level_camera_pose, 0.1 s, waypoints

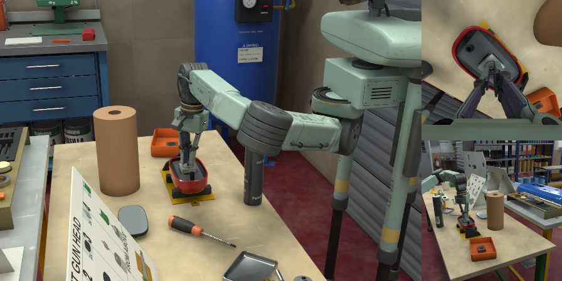R -58 589 1255, -6 100 4, -86 -7 51, 7. Base. Camera 690, 0 39 92, 100 -1 0
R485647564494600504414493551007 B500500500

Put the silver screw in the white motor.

R485648564494600504414493551006 B500501500
